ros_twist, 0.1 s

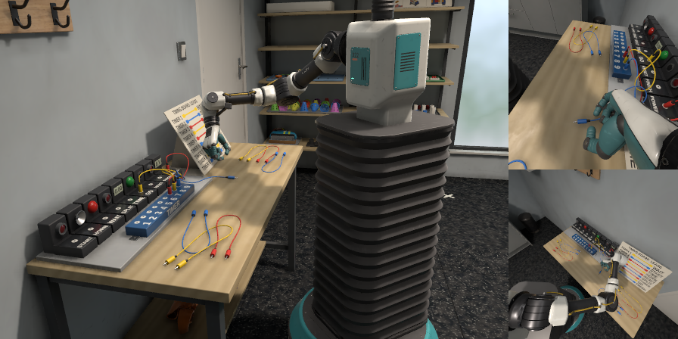R 346 -466 804, -44 22 -87, 77 60 -23, 11, tips 17 28 106, 18 66 107, 6 43 74, -10 40 66, -21 39 60. Base. Camera 899 977 1307, -40 -85 -34, -90 43 -3

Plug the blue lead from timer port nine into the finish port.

twist: {linear: {x: 0.025, y: 0.015, z: -0.028}, angular: {x: 0.28, y: -0.38, z: 0.48}}
gripper: {position: 0.012}
thumb: {thumb_x: 0.000, thumb_y: 0.000, thumb_z: 0.000}
index: {index_x: 0.000, index_y: 0.000, index_z: 0.000}
middle: {middle_x: 0.000, middle_y: 0.000, middle_z: 0.000}
ring: {ring_x: 0.000, ring_y: 0.000, ring_z: 0.000}
little: {little_x: 0.000, little_y: 0.000, little_z: 0.000}
cmd_vel: {linear: {x: 0.000, y: 0.000}, angular: {z: 0.00}}
